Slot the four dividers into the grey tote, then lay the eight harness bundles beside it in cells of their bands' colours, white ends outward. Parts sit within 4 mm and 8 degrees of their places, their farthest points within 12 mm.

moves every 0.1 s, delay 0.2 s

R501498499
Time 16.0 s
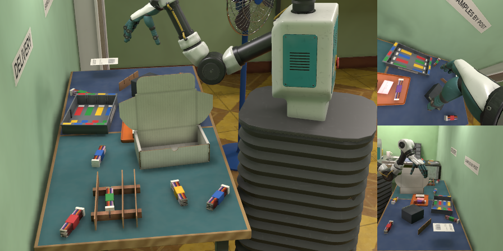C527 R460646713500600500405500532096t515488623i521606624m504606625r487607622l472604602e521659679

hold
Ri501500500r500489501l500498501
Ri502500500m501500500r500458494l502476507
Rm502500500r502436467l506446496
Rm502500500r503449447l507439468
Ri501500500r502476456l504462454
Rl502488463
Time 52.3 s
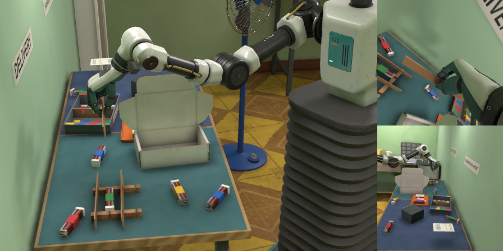C527 R438660604499600507401500483000t515542624i524554625m507553625r490543556l480538554e530643635

R481478554499495497500
R483488557497496497500
R485496559496498498500
R487506559496500499500
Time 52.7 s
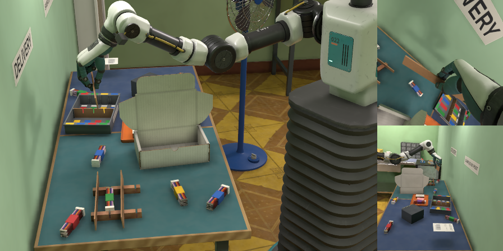C527 R429650625503600507403505477000t515542624i524554625m507553625r490543556l480538554e521633646

R489513559496501500500
R492521557496502501500
R494525554497504502500
R499532551498506503500
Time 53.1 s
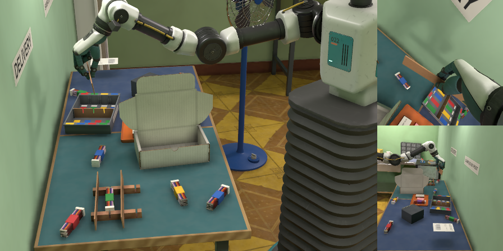C527 R423652648505600502403506475000t515542624i524554625m507553625r490543556l480538554e517633662

R503536548499508505500
R506540545500509505500
R507540543501510505500
R507542543501510505500
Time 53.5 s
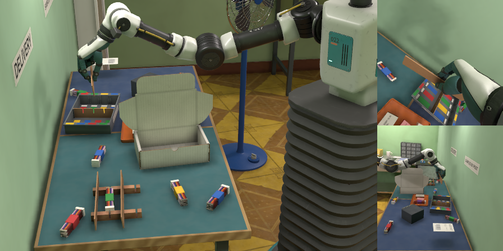C527 R421665669501600498402501482000t515542624i524554625m507553625r490543556l480538554e519646679

R506542542500510505500
R504541538500509505500
R504537531500508504500
R504530520500505503500
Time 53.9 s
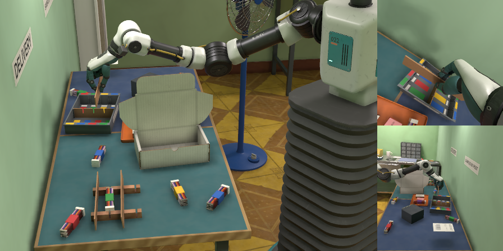C527 R423682687494600499400494496000t515542624i524554625m507553625r490543556l480538554e527658697

R503519510500503502500
R502508503
hold
hold
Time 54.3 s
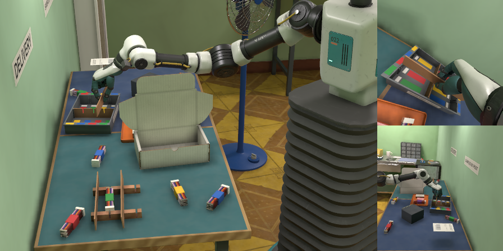C527 R424695696490599500401490504000t515542624i524554625m507553625r490543556l480538554e532663704

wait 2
R502498499
R502498498
hold
R502497499
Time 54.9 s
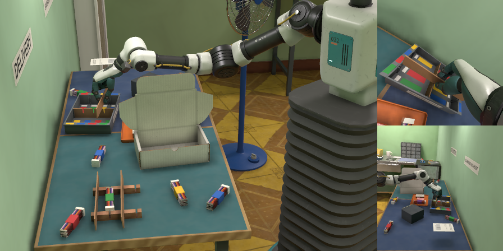C527 R424696696490599500401490504000t515542624i524554625m507553625r490543556l480538554e533663704

hold
hold
R502501500501498499500
R503504500502497499500
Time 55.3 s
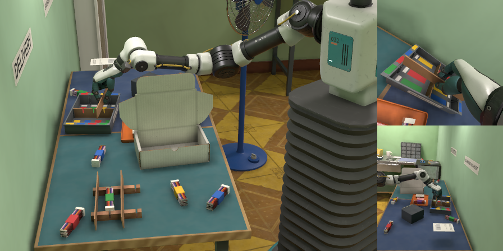C527 R424696696490599500401490504000t515542624i524554625m507553625r490543556l480538554e533663704

R503505499502498499500
R502503500
R502500500
R502499500
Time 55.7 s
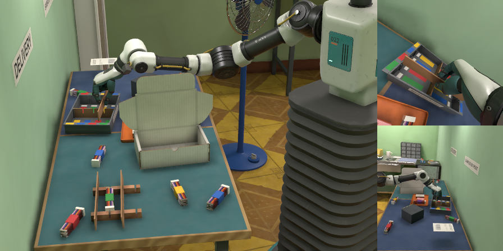C527 R424698696491600502400491501000t515542624i524554625m507553625r490543556l480538554e533663703

R502499500
R500499500
R501499499
R503499498
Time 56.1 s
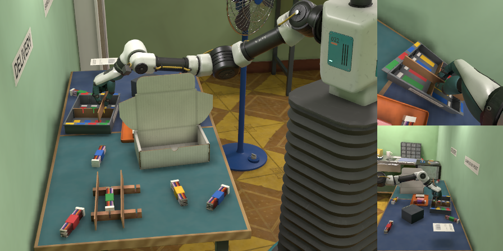C527 R424698696491600502400491501000t515542624i524554625m507553625r490543556l480538554e533664703

R503499497
R502499498
R501499499
R501500499
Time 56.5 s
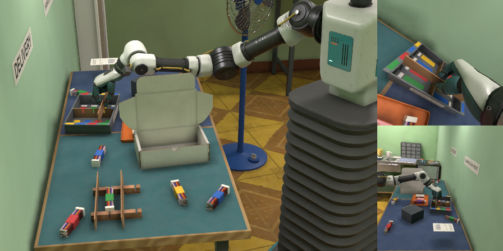C527 R424699695491600502400491501000t515542624i524554625m507553625r490543556l480538554e533664703

R502500499
hold
R502499500
R501499501499499500500
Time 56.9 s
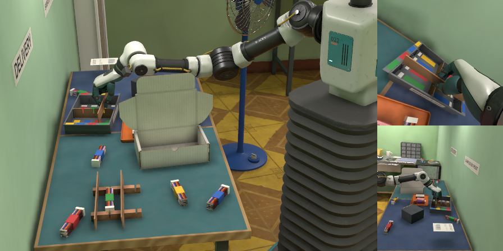C527 R424700695491600502400491501000t515542624i524554625m507553625r490543556l480538554e533664702

R502499501499500500500
R503499501
R502499500
R500499500499499500500
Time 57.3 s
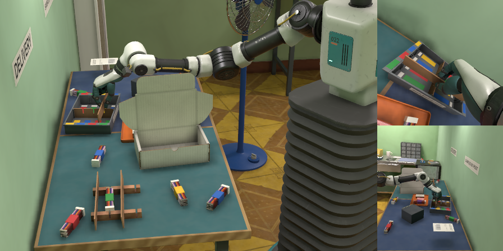C527 R424700695491600501400491501000t515542624i524554625m507553625r490543556l480538554e533664702

R500500500
R502500501499500501500
R503501501
R502502501
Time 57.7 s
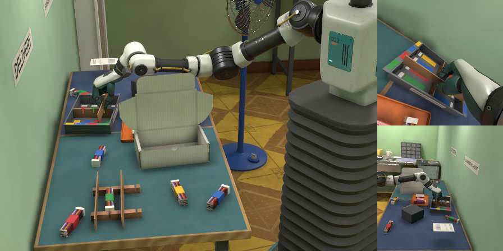C527 R424700695491600500400491501000t515542624i524554625m507553625r490543556l480538554e533664702

hold
R502503500
hold
hold
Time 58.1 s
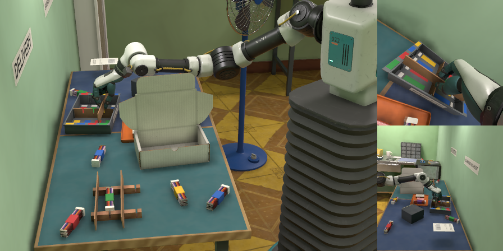C527 R424700695490599499401490501000t515542624i524554625m507554625r490543556l480538554e533664703

R502504501
R502506501
R502508500
R502510500l500499500
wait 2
R502504500t503527487i497488495m498487493
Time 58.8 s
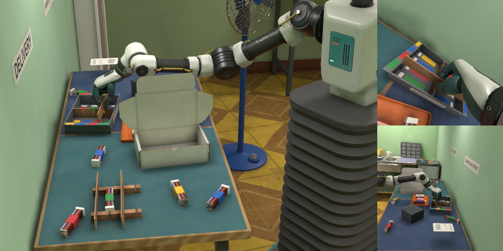C527 R424701695489599499401489501000t515543624i524554625m507554625r490543556l479538554e533664703

R502499500t501509497i499496499m499495498
R502498500t500499500i500501500m501501500
R502497501500501499500t500497500i500503500m502503500
R502491500500501498500t500495500i500505500m501504500
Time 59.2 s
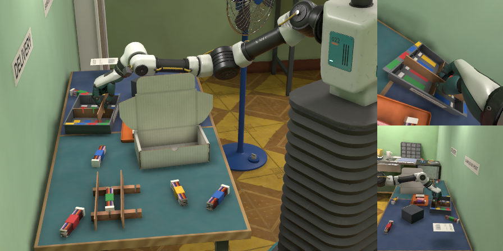C527 R424700695490600499400490501000t515542624i523555626m505555625r490543556l479537554e533664703

R501484500501501498500t500491499i500507499m500507499r500500503l500500501
R501478500501502498500t500492500i500504500m500505500r500499504l500501504
R501479500501502498500t500495500i500501500m499502500r500498507
R501485500
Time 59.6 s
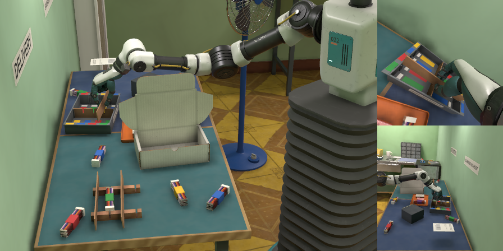C527 R424697695493600500400493502011t515536624i523561625m507561625r490542558l479537555e532663702

R501493499500500499500r500501503
R502498500r500500502l500501501
Rt500501500r500500502
Rl500501501
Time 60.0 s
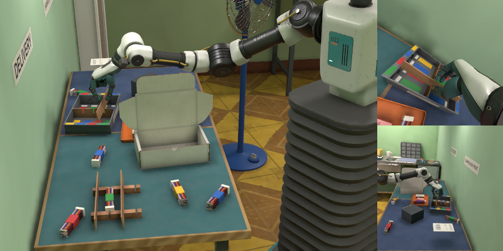C527 R424693695495600500400495504014t515532624i523561626m506561625r490541563l479538558e530661701

hold
Rt500504500i500495500m500495500r500499501
hold
Rt500504500i500494500m500495500
Rt500504500i500494500m500495500
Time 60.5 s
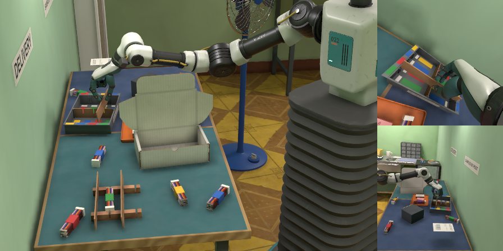C527 R424693695495600500400495504009t515535624i524559626m506559625r490540566l478539559e530661701

Ri500494500m500495500
Rt500504500m500495500
Rt500504500
R502501500t500501500i500497499m500499500
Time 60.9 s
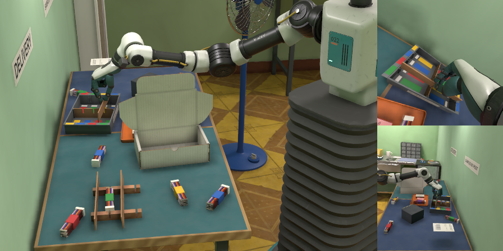C527 R424693695495600500400495504000t515539624i524552626m506553625r490540566l478539559e530661701

R502505500t500503499i499496499m500499499
R502507499t500506497i499495498m500497498r500501498l501500498
R502508499t501508497m500496498r500500497
R502507500i499495498r500500497l501500497
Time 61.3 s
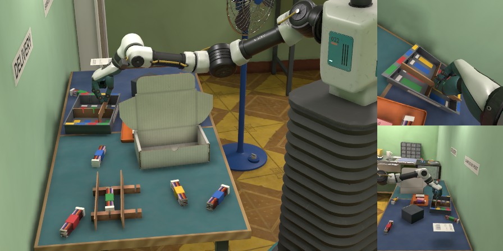C527 R424695695495600500400495504000t515540624i524550626m506551625r490540566l478539559e530661701

R502508500r500500497
R502508500l500500498
R502508500r500501498l500501498
R502505500r500501498
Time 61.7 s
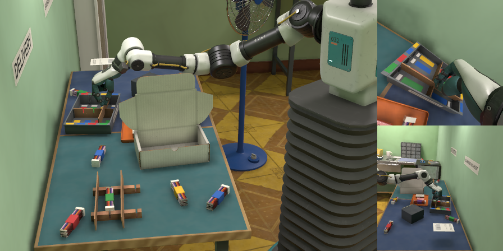C527 R424698695495600500400495504000t515541624i524550625m506550625r490540562l479539556e531662700

hold
hold
Ri498497499
Rt501507498r500501499l500500499
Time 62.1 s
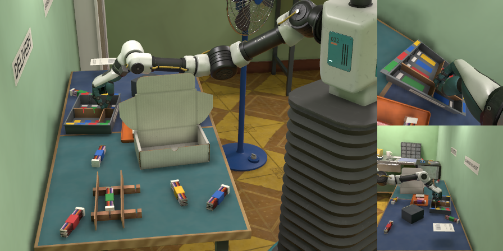C527 R424700695495600500400495504000t515541624i524549625m506550625r490541560l479540555e531663700

R502498500t501508497i498496498m499496498r500501498l500501498
R502501500t500505498i499495498m500498499
R502503500r499500500l501500500
R502505499l500499501
R502505499t501506499i499497499m500497499
Rt501507498
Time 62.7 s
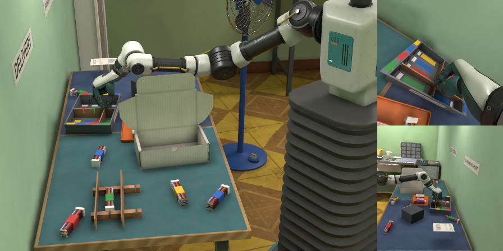C527 R424701696495600500400495504000t515542623i524550625m506550625r490542558l479541553e531663700

R501503500t501508498i498496498m499496498r500501499l501501499
R501500500t501509497i498495498r500501498l501501498
R502498504
R502497512i499495498m500495498r500501498l500501498
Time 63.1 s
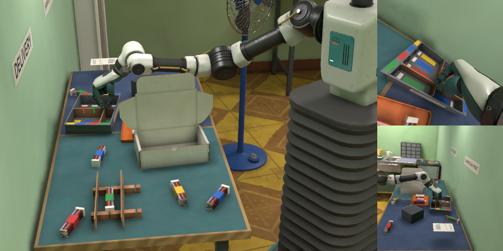C527 R424701695495600500400495503000t515542623i524550625m507550625r490542559l478540554e531663699

R502498515
R502501510
R502502503r500500499
R503504500
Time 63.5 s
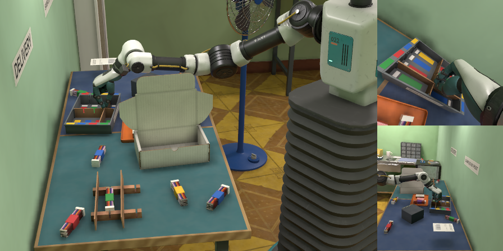C527 R424701699495600500400495504000t515543624i523550625m507550625r490543557l478542551e531662702

R503505500
hold
hold
R502507500
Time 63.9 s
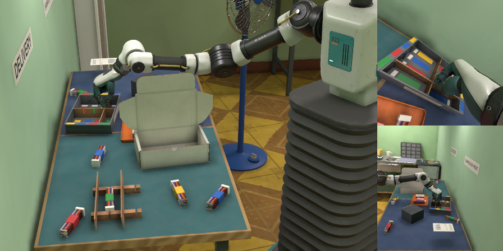C527 R424701700494600500400494503000t515542624i524550625m507549625r490543556l478542551e531662702

R502509500
R503511500
R503512500
R503513500
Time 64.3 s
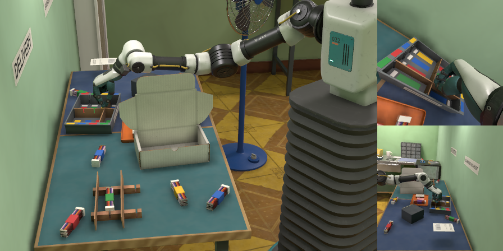C527 R424701700494600500400494503000t515542624i523549625m507549625r490543556l478542551e531662702

hold
hold
R504506500t501508497i499498499m499498498r500500501l500500501
R503498500t501501499i500504500m500504499r500498503l501498502
R501484500t500492500i500508500m500511500r500498507l501499504
